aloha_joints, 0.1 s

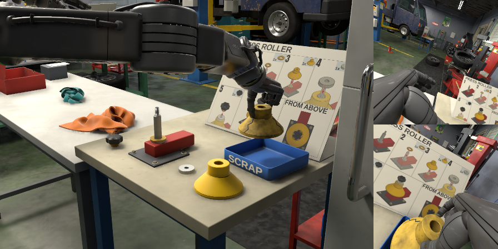R joints 87 41 -102 71 62 -33 59, 714 -231 145, 20 23 -95, 98 -10 18, 27, tips 12 11 104, 12 65 105, 5 37 53, -9 36 47, -18 35 43. L joints 13 66 16 135 63 -65 96, 480 270 374, 49 -73 -47, -84 -55 -3, 81, tips 13 10 103, 18 -89 104, 3 -89 105, -11 -90 102, -24 -88 86. Torso joints 775. Base. Camera 2 -864 427, 57 75 -32, 79 -61 -1
[0.228, 1.144, 0.285, 2.358, 1.094, -1.140, 1.680, 1.00, 0.013, 0.010, 0.103, 0.018, -0.089, 0.104, 0.003, -0.089, 0.105, -0.011, -0.090, 0.102, -0.024, -0.088, 0.086, 1.527, 0.721, -1.773, 1.246, 1.090, -0.568, 1.026, 0.34, 0.012, 0.011, 0.104, 0.012, 0.065, 0.105, 0.005, 0.037, 0.053, -0.009, 0.036, 0.047, -0.018, 0.035, 0.043, 0.775, 0.000, 0.000, 0.000]

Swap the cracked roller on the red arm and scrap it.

[0.231, 1.147, 0.287, 2.357, 1.100, -1.142, 1.681, 1.00, 0.013, 0.010, 0.103, 0.018, -0.089, 0.104, 0.003, -0.089, 0.105, -0.011, -0.090, 0.102, -0.024, -0.088, 0.086, 1.474, 0.686, -1.784, 1.161, 1.029, -0.518, 1.084, 0.15, 0.014, 0.035, 0.099, 0.015, 0.041, 0.099, 0.005, 0.037, 0.053, -0.009, 0.036, 0.047, -0.018, 0.035, 0.043, 0.774, 0.000, 0.000, 0.000]
